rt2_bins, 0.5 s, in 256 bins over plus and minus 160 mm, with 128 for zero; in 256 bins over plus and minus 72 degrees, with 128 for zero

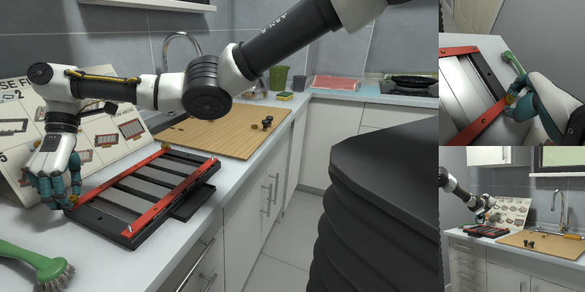R 484 -472 46, 0 0 -100, 43 90 0, 27, tips 15 26 124, 24 68 125, 6 68 125, -10 40 66, -21 39 59. Base. Camera 359 48 359, -36 -83 -43, -92 40 -2

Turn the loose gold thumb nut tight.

0 128 129 128 128 128 133 182 128 128 128 128 128 128 128 128 128 128 128 128 128 128 128 128 128 128
